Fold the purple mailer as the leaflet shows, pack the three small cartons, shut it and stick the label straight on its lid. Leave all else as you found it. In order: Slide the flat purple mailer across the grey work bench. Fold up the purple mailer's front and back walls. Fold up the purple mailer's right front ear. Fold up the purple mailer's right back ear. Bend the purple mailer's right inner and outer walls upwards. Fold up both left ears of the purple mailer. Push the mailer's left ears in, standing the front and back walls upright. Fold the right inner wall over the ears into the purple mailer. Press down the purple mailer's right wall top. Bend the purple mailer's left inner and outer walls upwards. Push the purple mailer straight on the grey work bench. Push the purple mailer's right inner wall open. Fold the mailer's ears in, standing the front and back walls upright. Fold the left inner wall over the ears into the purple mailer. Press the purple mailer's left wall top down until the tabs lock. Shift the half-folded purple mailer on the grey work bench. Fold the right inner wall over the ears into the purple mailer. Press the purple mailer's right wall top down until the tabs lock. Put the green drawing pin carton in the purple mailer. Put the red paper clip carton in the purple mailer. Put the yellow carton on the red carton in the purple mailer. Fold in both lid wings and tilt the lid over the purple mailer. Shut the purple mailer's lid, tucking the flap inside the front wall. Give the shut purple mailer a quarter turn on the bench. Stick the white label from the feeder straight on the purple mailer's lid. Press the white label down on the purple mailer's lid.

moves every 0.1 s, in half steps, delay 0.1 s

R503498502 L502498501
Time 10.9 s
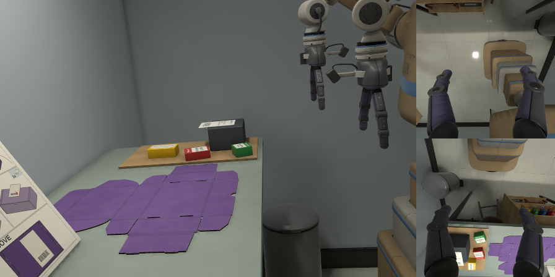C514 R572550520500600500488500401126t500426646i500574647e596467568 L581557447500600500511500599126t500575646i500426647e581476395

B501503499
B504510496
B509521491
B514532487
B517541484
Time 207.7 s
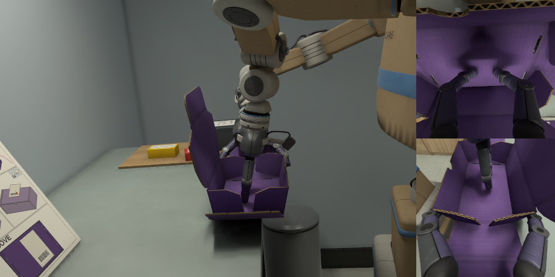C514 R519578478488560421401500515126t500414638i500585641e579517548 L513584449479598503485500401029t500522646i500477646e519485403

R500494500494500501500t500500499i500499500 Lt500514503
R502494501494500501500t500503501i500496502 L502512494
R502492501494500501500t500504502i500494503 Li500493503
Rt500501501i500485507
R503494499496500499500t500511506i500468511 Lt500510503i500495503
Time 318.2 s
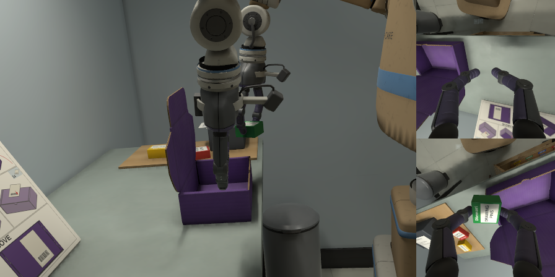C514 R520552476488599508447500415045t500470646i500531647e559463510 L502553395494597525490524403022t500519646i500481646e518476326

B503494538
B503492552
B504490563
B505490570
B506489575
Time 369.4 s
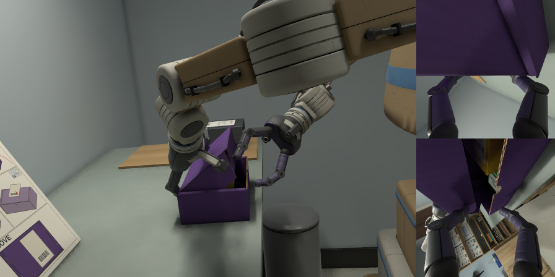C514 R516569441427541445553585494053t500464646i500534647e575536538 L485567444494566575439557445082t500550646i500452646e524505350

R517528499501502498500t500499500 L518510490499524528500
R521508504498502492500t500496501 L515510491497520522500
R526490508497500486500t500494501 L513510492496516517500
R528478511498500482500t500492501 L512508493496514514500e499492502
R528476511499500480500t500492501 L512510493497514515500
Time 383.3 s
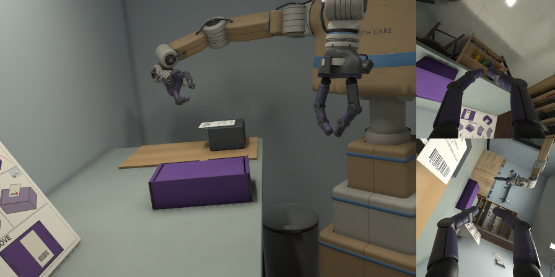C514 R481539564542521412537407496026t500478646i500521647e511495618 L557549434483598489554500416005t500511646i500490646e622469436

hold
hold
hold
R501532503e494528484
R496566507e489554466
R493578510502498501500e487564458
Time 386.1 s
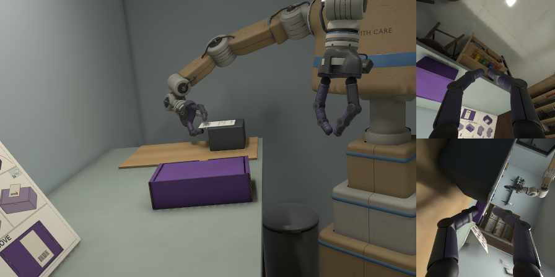C514 R489567565543521412537407495026t500478646i500521647e513511619 L557549434483598488554500416005t500511646i500490646e621469436

hold
Rt500506500i500495500
Rt500505500i500495500
Rt500505500i500495500
Rt500505500i500495500
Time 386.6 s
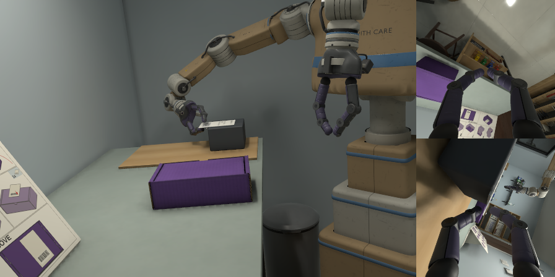C514 R489567565543521412537407495013t500485646i500515647e513511619 L557549434483598488554500416005t500511646i500490646e621469436

Rt500505500i500495500
Rt500505500i500495500
Rt500505500i500495500
Rt500505500i500495500
Rt500506497i500492496
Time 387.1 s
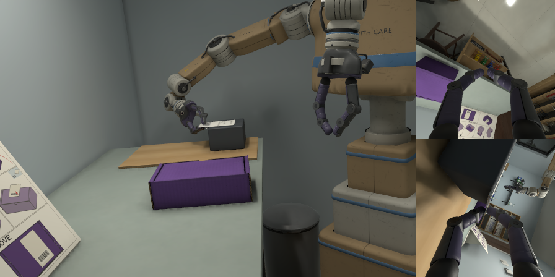C514 R489567565543521412537407495000t500492646i500509647e513511619 L557549434483598488554500416005t500511646i500490646e621469436

Rt500516491i500475486
Rt500525483i500463473
Rt500527482i500461471
Rt500529480i500458467
hold
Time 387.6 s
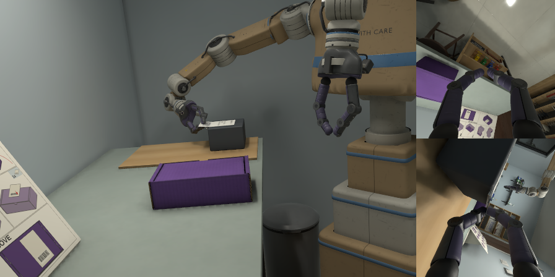C514 R489567564543521412537407496000t500496645i500507646e513511619 L557549434483598488554500416005t500511646i500490646e621469436

Rt500527481e504502505
Re509502515
hold
Re510506514
R501494503
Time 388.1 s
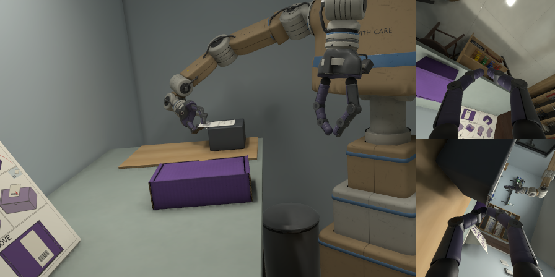C514 R489567564543521412537407496000t500496644i500507645e515511621 L557549434483598488554500416005t500511646i500490646e621469436

R495484504
R488470504
R482456505
R484444502t500522486i500463474
R488436500t500517490i500470481
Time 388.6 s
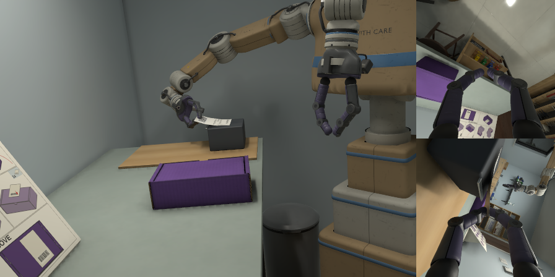C514 R486561565543522412537407495000t500497644i500507645e515508623 L557549435483598488554500416005t500511646i500490646e621469436

R499436490500502500500t500511494i500478488
R520444470500508500500t500510495i500479489
R536456452500512500500
R539472444500512500500t500515492i500475485
R534484441500512500500t500518490i500471482
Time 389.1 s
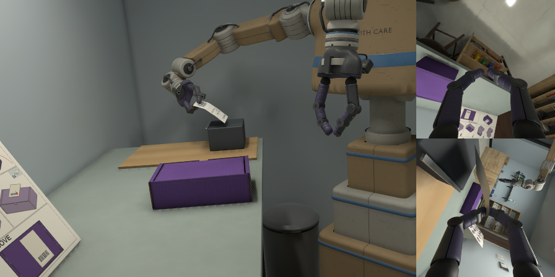C514 R488548558538522410537407493000t500495645i500507646e520501632 L557549434483598488554500416005t500511646i500490646e621469436

R530488439497514501500t500521487i500467478
R535492432497516501500t500524485i500464474
R543494416498520499500t500526482i500460469
R550494401498524499500t500527481i500459467
R552496398498524499500
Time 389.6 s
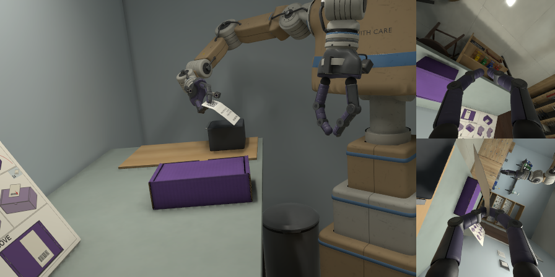C514 R497546539526521406535407488000t500496644i500506645e523498636 L557549434483598488554500416005t500511646i500490646e621469436

R552498398498524499500t500526482
R553498396498524499500
R553498396500524500500e478546464
R553498396500524500500
R552498395500526500500
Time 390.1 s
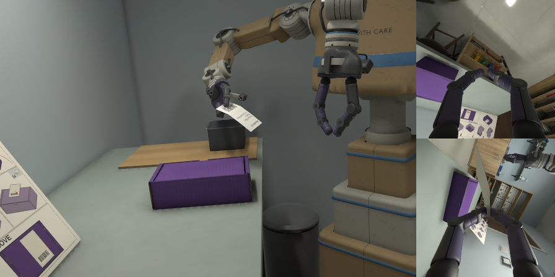C514 R509546513506520402532407483000t500496644i500506645e520505632 L557549434483598488554500416005t500511646i500490646e621469436

R552500395500526500500
R551500397500524500500
R553500396500524500500
R553500396501524498500e504594381
R552498395501524498500e520594367
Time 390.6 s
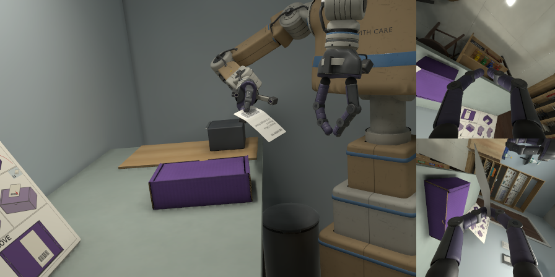C514 R521546486486519403527406477000t500497644i500506645e516526612 L557549434483598488554500416005t500511646i500490646e621469436

R553498394500524500500e541594357
R554500395500524500500e563588352
R551502404500522500500e575570360
R545502417501520498500e575550377
R534502436501516498500e563528403
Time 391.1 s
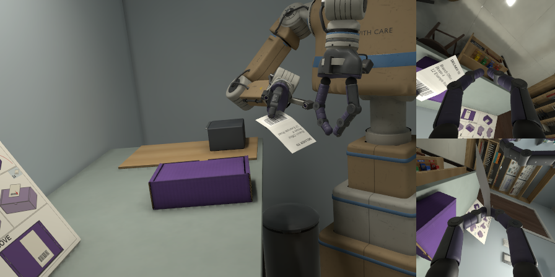C514 R532546460468519407521406473000t500497644i500506645e526547578 L557549434483598488554500416005t500511646i500490646e621469436

R527500455500512500500e547514428
R519500472500508500500
R510498485500506500500t500524485i500461470
R504498493t500519489i500467478
Rt500513493i500475485
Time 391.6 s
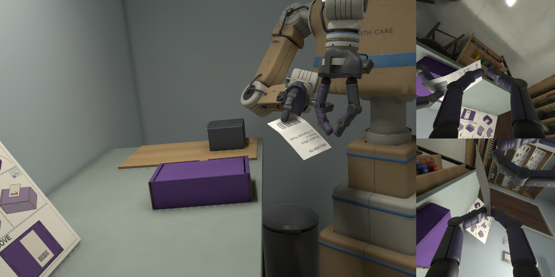C514 R537546451461520410519406471000t500496644i500506645e537551562 L557549434483598488554500416005t500511646i500490646e621469436

Rt500510495i500479488
hold
hold
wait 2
R501500506
hold
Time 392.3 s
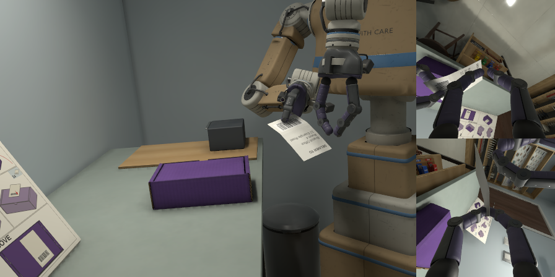C514 R537547451460520410519406471000t500495645i500506646e538551561 L557549434483598489554500416005t500511646i500490646e621469436

R501498503
hold
hold
hold
B503503493
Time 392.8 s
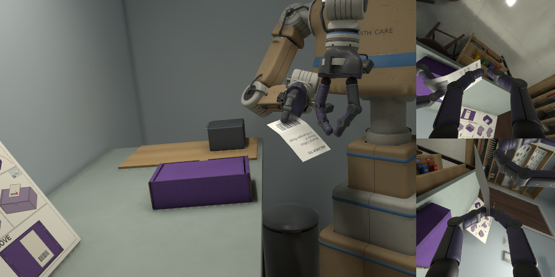C514 R536547451460520410519406471000t500495645i500506646e537551562 L557549434483598489554500416005t500511646i500490646e621469436

B507508482
B512514468
B518519455
R503498499 B523524444
B527528434
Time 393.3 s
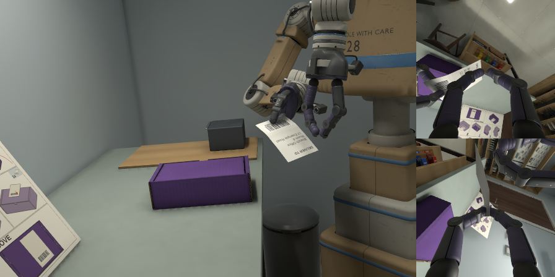C514 R529547452453520414516406470000t500495645i500506646e539551562 L548549434482598490547500412005t500511646i500490646e613469430

B530530427
B532532422
B532533421
B532532422
B531531424
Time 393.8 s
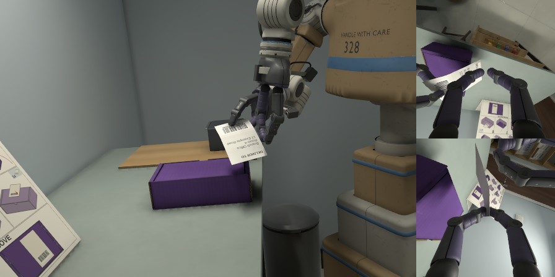C514 R508547459432520429508406467000t500495645i500506646e546551563 L522549436480598495523500403005t500511646i500490646e583469416

B529530429
B526527436
B522522447
B517517459
B511512472
